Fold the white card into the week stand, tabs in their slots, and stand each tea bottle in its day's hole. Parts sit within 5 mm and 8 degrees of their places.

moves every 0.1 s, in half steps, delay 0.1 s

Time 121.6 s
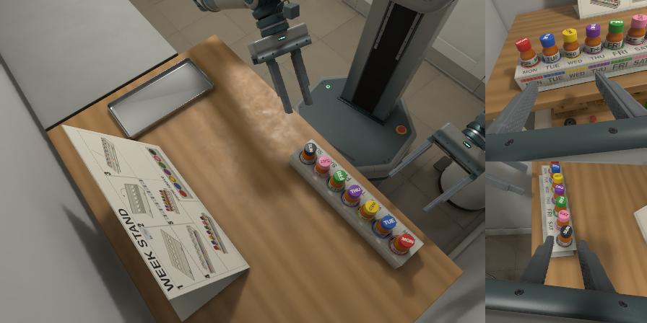C563 R525667366531568434410500457042e465663473 L587693322425544450444500583096e712691385

done
